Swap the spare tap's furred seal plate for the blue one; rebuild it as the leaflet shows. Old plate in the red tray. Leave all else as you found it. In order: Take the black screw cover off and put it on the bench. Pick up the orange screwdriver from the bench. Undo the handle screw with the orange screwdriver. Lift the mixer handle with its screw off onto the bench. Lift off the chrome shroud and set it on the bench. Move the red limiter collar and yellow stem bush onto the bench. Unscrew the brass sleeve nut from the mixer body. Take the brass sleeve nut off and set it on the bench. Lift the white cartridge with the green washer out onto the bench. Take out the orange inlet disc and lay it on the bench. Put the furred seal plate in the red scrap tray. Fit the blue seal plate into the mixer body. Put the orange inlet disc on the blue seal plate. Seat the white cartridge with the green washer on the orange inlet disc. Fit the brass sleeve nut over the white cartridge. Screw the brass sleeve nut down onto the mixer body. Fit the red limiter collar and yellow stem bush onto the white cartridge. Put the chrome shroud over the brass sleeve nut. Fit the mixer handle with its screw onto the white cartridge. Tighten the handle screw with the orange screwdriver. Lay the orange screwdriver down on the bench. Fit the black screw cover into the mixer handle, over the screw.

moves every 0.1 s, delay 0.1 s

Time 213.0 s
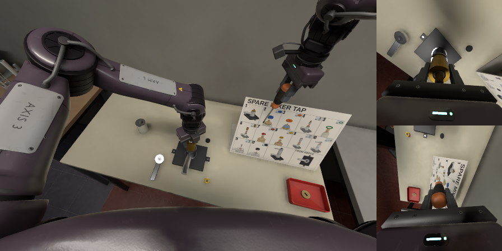C555 R581593343500600500498500600029e605508273 L504653330500600500593500536046e445541311 E500555

L499500497500557500500e508492498
L499500497500557500500e502501500
L498500497500557500500e499505501
L498500497500556500500e500504501
L498500497500556500500e500503501
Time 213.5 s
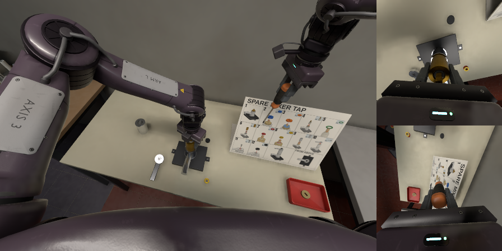C555 R581593343500600500498500600029e605507273 L504653330500600500575500434046e448536309 E500555

L498500497500557500500e500503501
L497500497500557500500e501501500
L497500498500556500500e501501500
L497500498500556500500e501501500
L497500498500556500500e501501500
